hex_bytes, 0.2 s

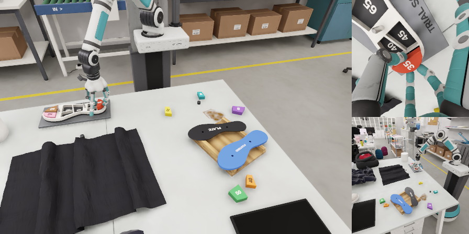R -384 699 910, 0 100 0, 98 0 18, 28, tips 0 -24 147, 103 -34 136, 13 17 147, -13 17 147, -104 -33 137. Base. Camera 765, 1 66 75, 100 -2 0

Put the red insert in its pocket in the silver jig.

8037FF83D800800800EAB800800800800800800800800800800800800800800800800800800
